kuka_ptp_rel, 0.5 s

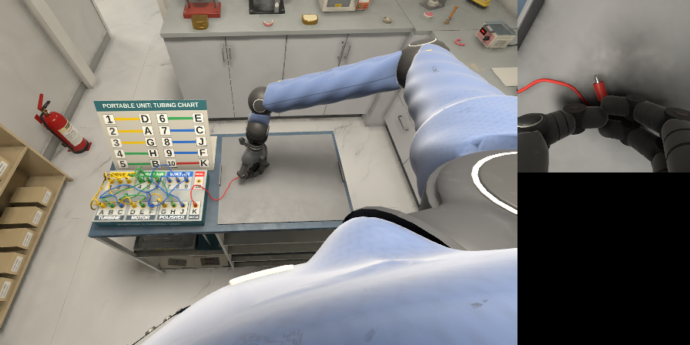R joints 64 48 -97 105 -64 -17 -142, 615 -237 18, -4 12 -99, 23 -96 -13, 0, tips 0 -7 156, 15 6 156, -15 5 159. Torso joints 925. Base. Head -25 58. Camera 119 -37 906, 47 -22 -85, -43 -90 0

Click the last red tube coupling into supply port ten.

GRIP(31.6)
SET_thumb({thumb_x 0.0, thumb_y -21.9, thumb_z 3.8})
SET_index({index_x 0.0, index_y 17.0, index_z 1.0})
SET_middle({middle_x 0.0, middle_y 22.9, middle_z 1.7})
